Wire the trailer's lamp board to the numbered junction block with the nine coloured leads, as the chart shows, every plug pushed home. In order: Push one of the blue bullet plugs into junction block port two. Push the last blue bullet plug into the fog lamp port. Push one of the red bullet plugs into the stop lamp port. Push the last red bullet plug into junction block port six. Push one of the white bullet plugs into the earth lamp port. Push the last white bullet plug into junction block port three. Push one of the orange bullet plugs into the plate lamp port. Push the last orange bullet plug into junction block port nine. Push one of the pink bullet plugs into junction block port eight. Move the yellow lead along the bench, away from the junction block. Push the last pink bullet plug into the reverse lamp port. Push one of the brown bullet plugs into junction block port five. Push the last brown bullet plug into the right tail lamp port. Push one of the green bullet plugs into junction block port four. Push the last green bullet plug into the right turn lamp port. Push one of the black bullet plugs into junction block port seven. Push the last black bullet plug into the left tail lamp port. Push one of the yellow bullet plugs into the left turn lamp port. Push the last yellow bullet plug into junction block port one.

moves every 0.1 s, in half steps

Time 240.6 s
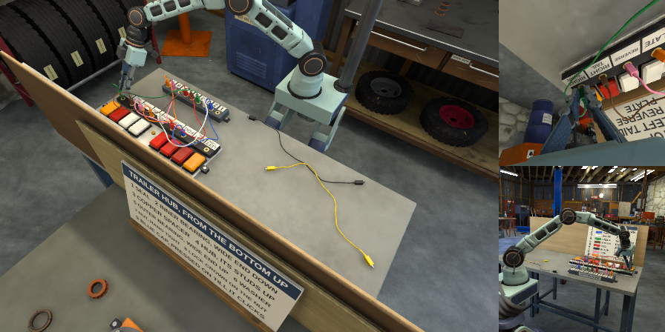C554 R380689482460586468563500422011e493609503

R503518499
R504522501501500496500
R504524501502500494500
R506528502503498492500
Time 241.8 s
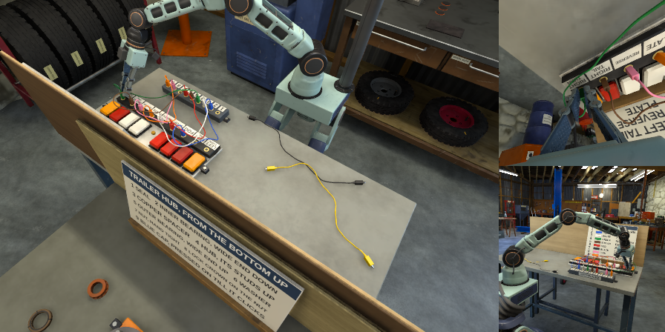C554 R380691482461586468563500422011e492610503

R512562501506500485500
R512566501
R496506499500500500500
hold
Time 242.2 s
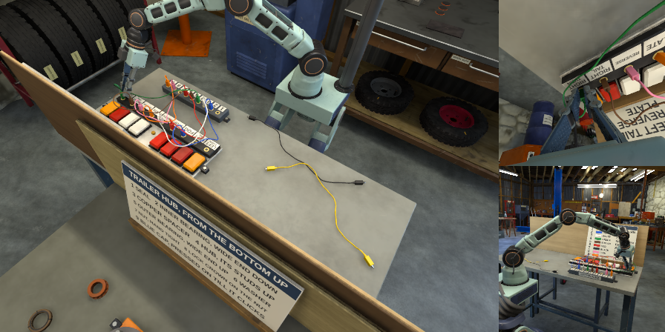C554 R381691482461586468562500422011e493609503

hold
hold
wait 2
R496504499
R496500499
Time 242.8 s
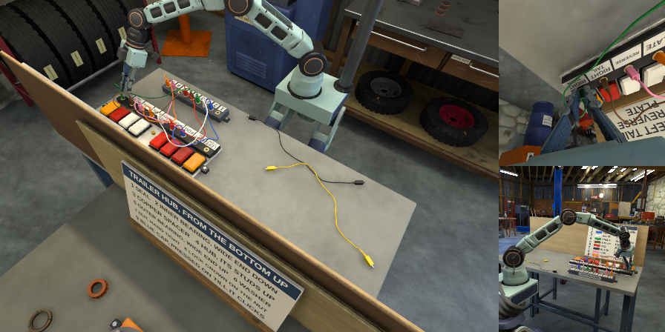C554 R380691482462587468563499422011e492610503

hold
hold
R500500500500500500500
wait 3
R500500500500500500510
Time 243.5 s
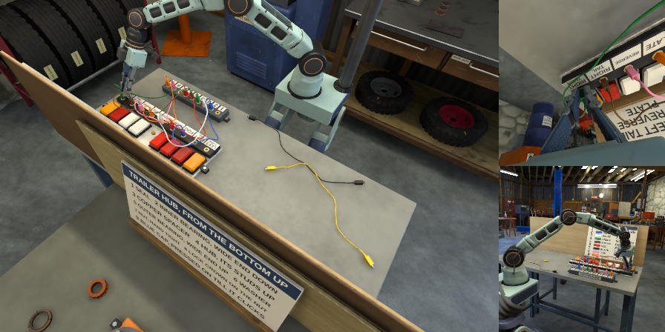C554 R380691482462587469563499422011e492610503

R500500500500500500508
hold
hold
hold
hold
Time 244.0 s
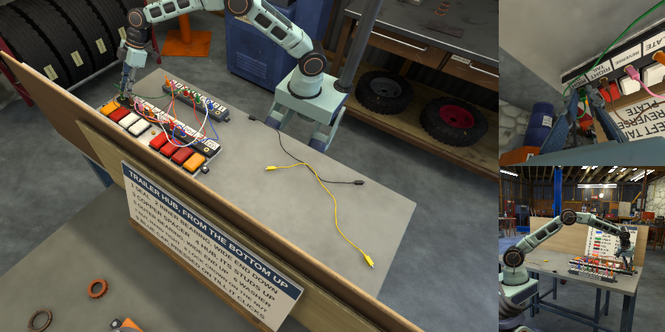C554 R380691482462587469563499422020e492610503

R497502498494500508500
R491502496490500515500
R492500497489500517500
R495500497490500515500
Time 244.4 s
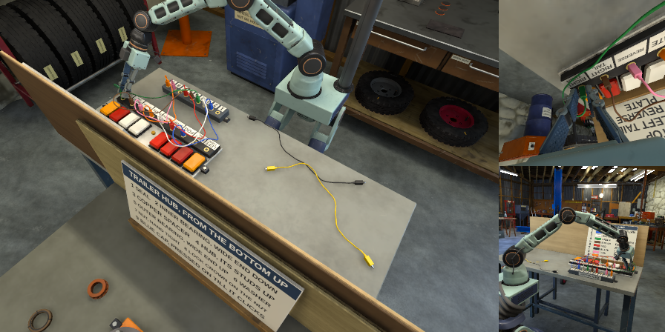C554 R379691481454580463563500422020e494608506

R498500499493500510500
hold
hold
hold
R501500498500500500480
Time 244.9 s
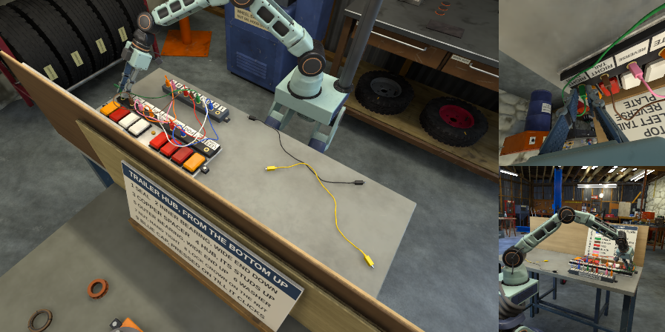C554 R379691481451578461563500422020e495606509

hold
hold
R499500502
hold
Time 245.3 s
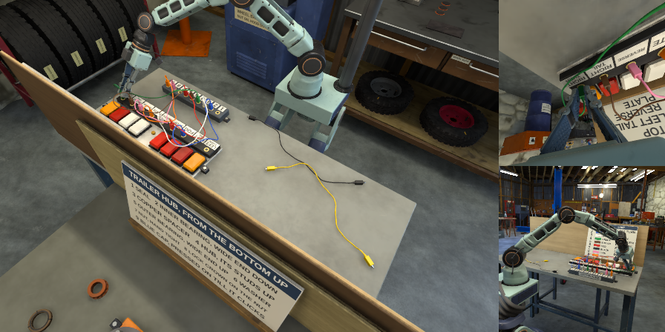C554 R379691481451578461563500422012e495606509

hold
hold
hold
R499502502501500498500
R499508502502500494500
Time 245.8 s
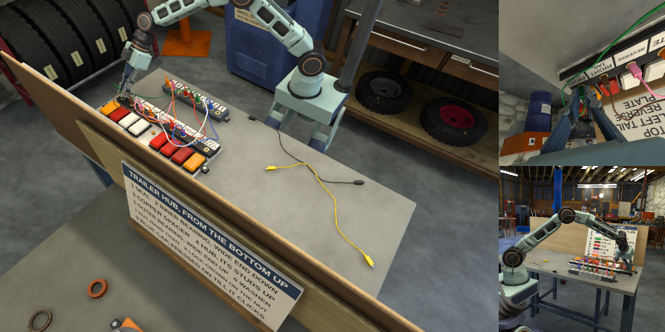C554 R379691481452579461563500422011e495607508

R500512500503500492500
R500518500506500492500
R502524501506498492500
R504530501506498492500
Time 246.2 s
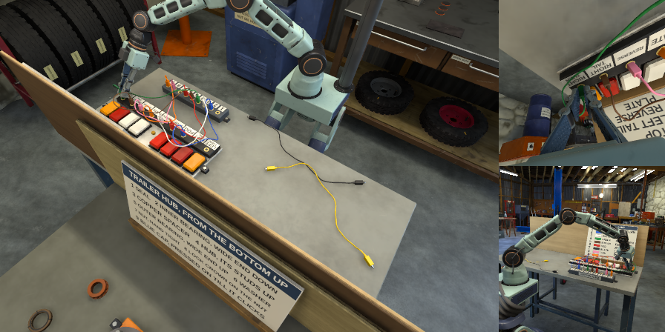C554 R379691481456582463563499423011e493609507

R506536502506500492500
R506542502504500491500
R508546503504500491500
R509550504
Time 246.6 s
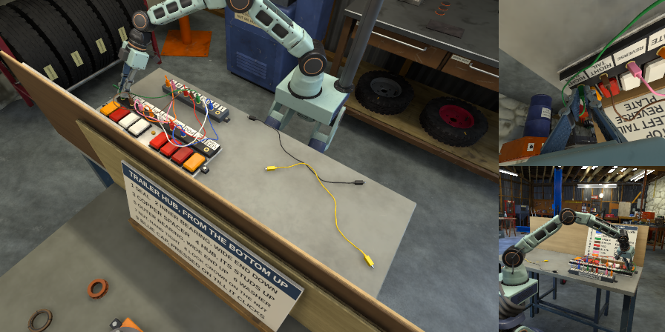C554 R379691481455582464563500422011e493609506

R511554502
R509554504
hold
hold
R503526502502500494500
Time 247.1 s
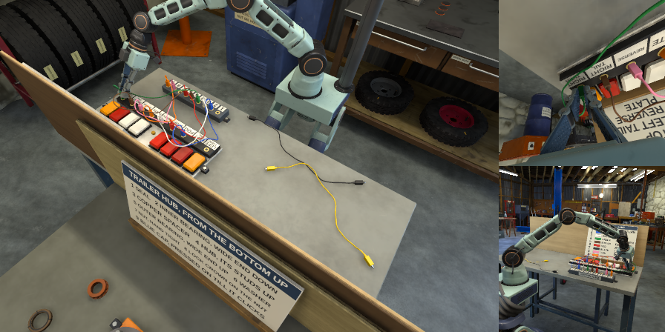C554 R379692481455581464563500422011e493609506

R497504501498500499500
R496498502
R496498502499500502500
hold
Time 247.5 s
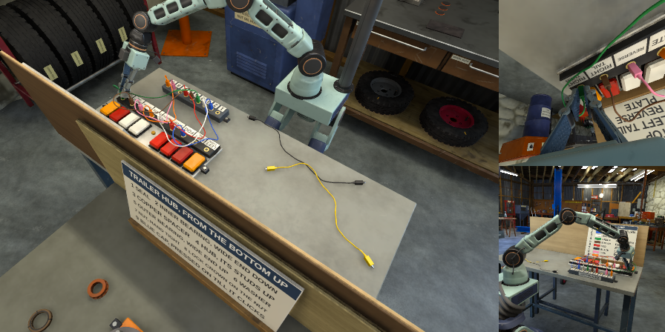C554 R379692481455581463563500422011e494608506

hold
R497498501500500500516
hold
R497498501
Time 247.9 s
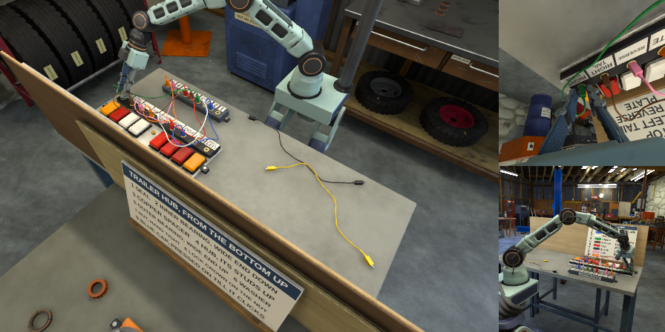C554 R378691481455582463563500422028e493608506

hold
hold
hold
R512482508
R522462517
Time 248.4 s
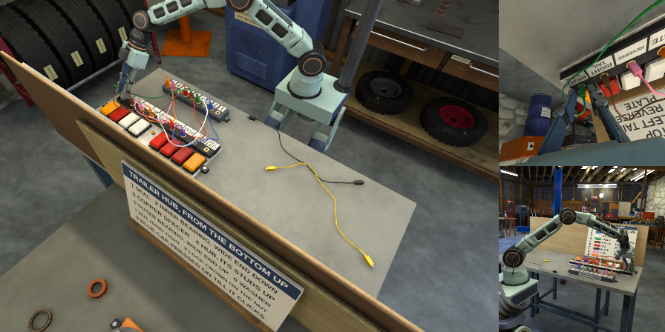C554 R379690481455581463563500422028e494607507

R526438525
R525426527
R520412528500500500500
R514408526
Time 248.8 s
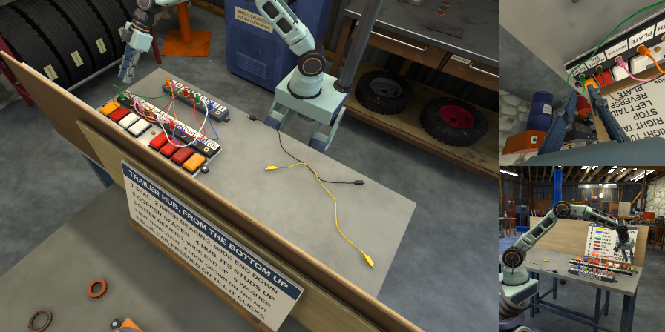C554 R384674487454581463563500422028e502599509

R508422520
R504438515
R500464510
hold
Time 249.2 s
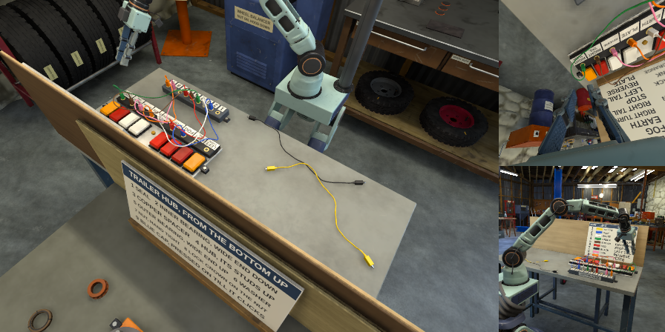C554 R386660491455581463563500422028e505597510

hold
hold
B499500500
B492497500
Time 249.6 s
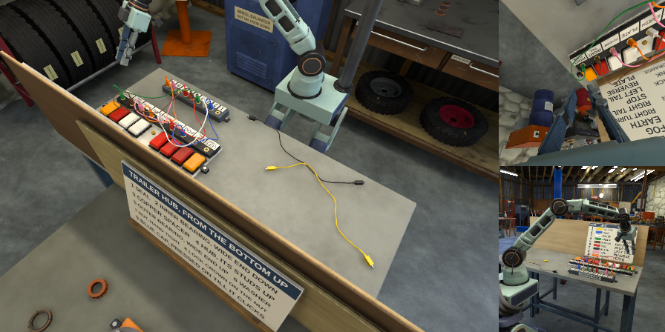C554 R386660491455581463563500422028e505597510

B480491500
B467484500
B456479500
B450476501
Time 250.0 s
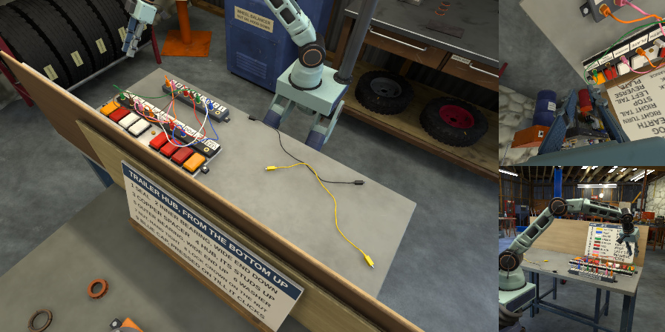C554 R389660508455581463563500422028e507597524

B450477501
B454479500
B464483500
B475488500
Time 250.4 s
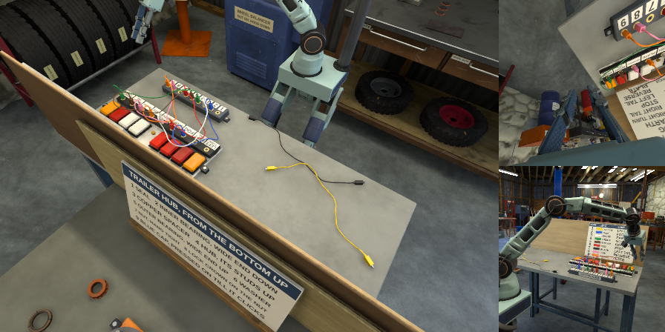C554 R392660529455581463563500423028e511597546

B489495500
hold
hold
hold
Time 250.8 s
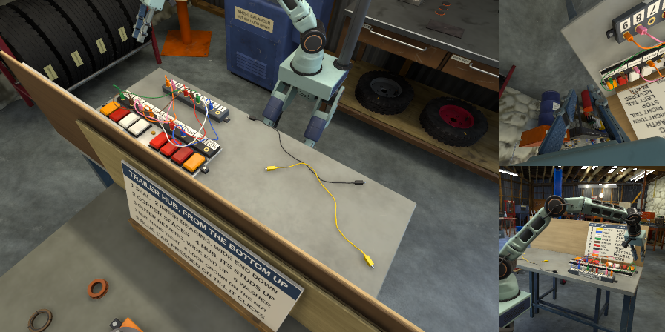C554 R392660530455581463563500423028e511597549

hold
hold
R516500491506494502500
R535500480513488502500
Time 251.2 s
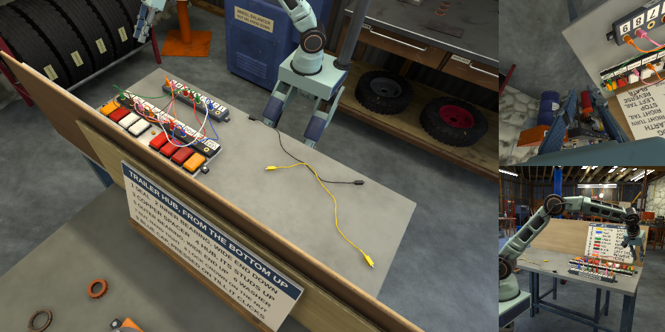C554 R395660529455582464566503425028e512596548

R550498469518484502500
R561498464522480503500
R565500457527476503500
R570500451528474505500
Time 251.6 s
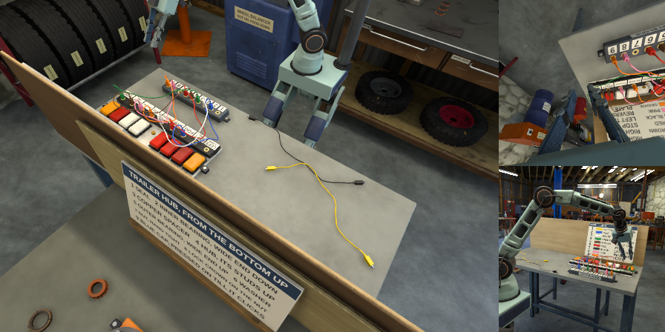C554 R408660520458586472576518438028e523589543

R566502446527476503500
R562504440528476502500
R558508435528474502500
R552508434527474503500
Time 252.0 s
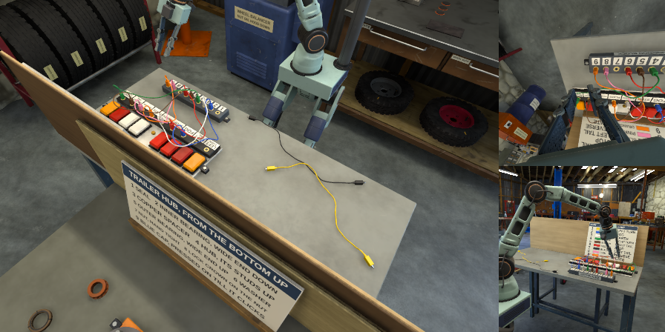C554 R421661507459590483586531458028e534583537

R551508431527476503500
R549510427528476502500
R548512429529474503500
R548512429528474505500
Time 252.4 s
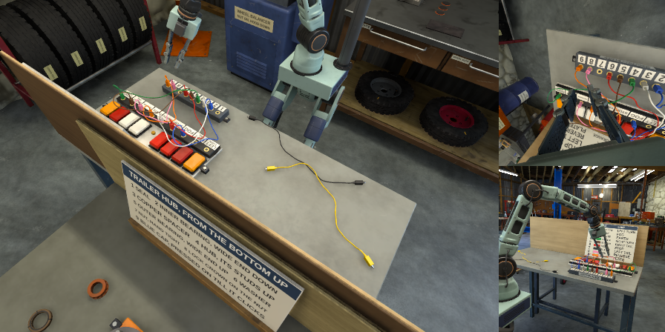C554 R432664491458591495590540483028e539582531

R553510432527476503500
R558512435527476503500
R561512445527476503500
R570512451527474503500
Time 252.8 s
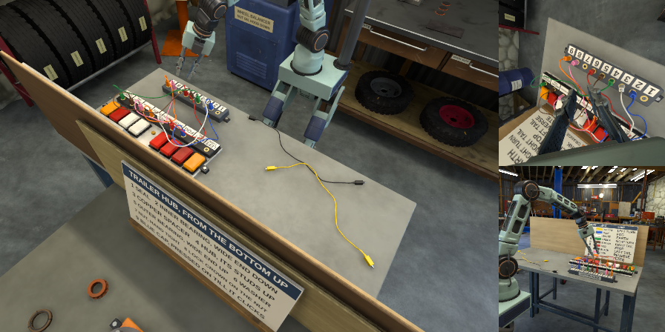C554 R446666478455589505589544509028e544581525

R572512457527476503500
R577514465527476503500
R580514472527476503500
R583512477527474503500
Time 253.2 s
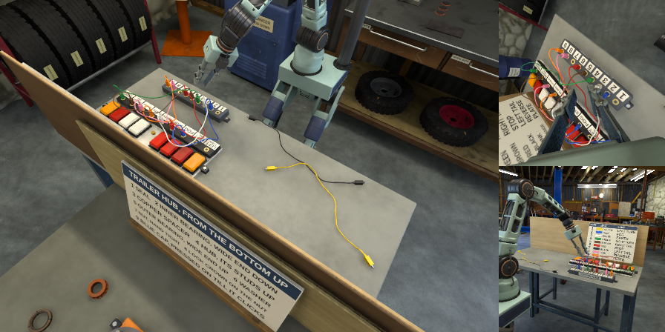C554 R463669470450586515584543535028e550580523

R584512482527474503500
R586512488529476503500
R585514492529476503500
R582516493527476503500
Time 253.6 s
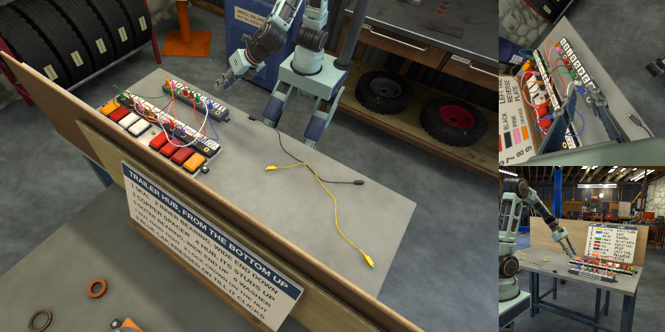C554 R482672468444580522573535559028e556579523

R583518491527476503500
R584522489528476502500
R581528487528476502500
R575532486527476503500
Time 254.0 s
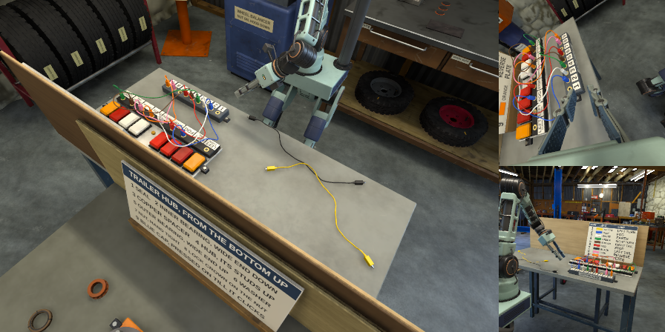C554 R500677465436573526559523578028e560579520

R571542480527476503500
R565548479527478503500
R556552478527478503500
R549554478525478502500
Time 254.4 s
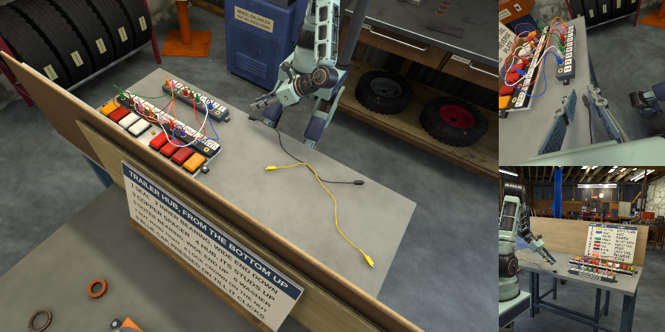C554 R514688461429564528543507590028e560583508

R535546480519484501500
R525532485512488501500
R514518493507492500500
hold
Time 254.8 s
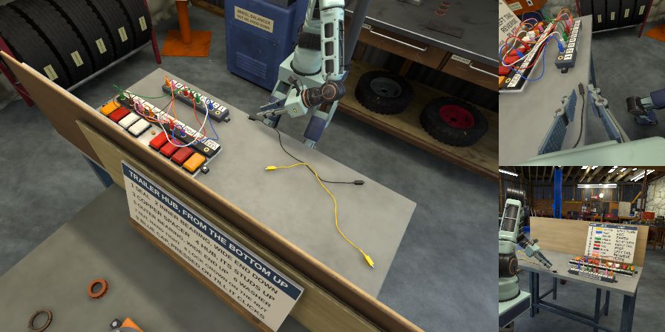C554 R518694458426561528536500593028e560588499

hold
hold
R491508503
R482518505
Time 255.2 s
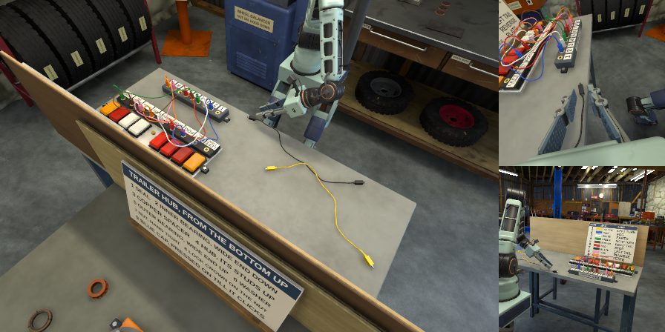C554 R517695459426562528536500593028e560588499

R478524504
R478522504
R481518507498498499500
R485516504
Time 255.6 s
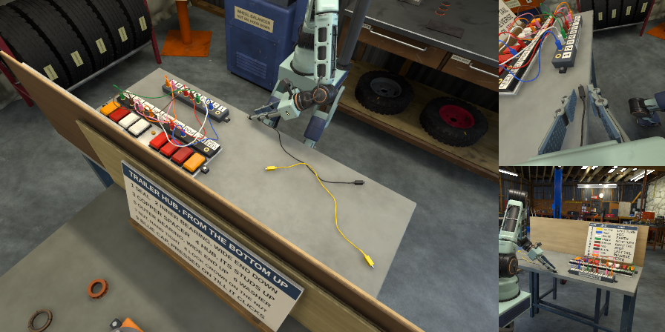C554 R513700460427562528535500594028e558589497

R489512502
R492510502
hold
hold
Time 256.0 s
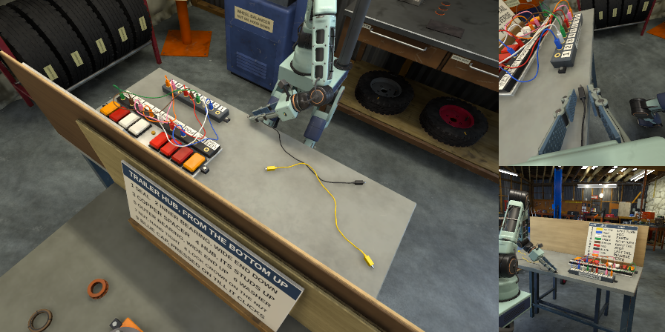C554 R511701460427562527535500594028e557590496

R500500500
hold
R500500500500500500472
hold
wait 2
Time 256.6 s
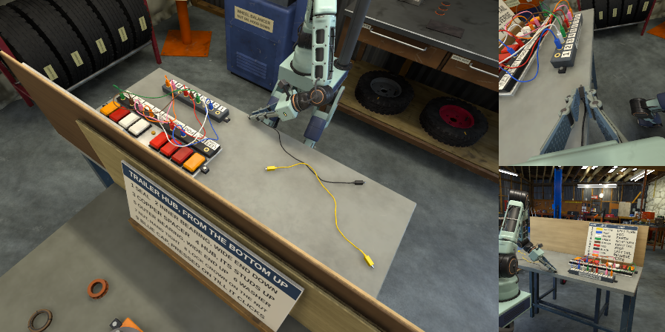C554 R511701460427562527535500594012e557590496

hold
hold
hold
hold
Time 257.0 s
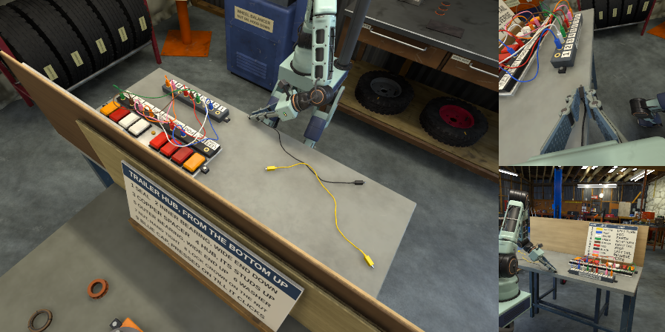C554 R511701460427562527535500594011e557590496

R494482501497502501500
R491462503493506500500
R487450505486512495500
R484446506478518493500
